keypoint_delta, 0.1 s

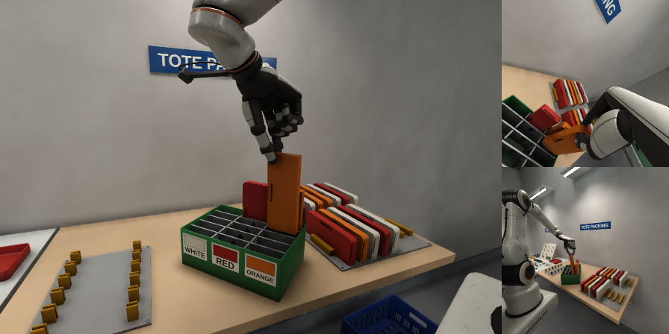R 59 107 564, 26 96 -2, 47 -11 87, 4, tips 24 48 176, 24 84 178, 9 64 89, -14 61 79, -31 60 72. Base. Camera 395, 0 24 97, 100 -2 0

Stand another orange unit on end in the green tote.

R500508500501500504497501496t502526491i503475490m500500500r500500500l501500500 B500500500
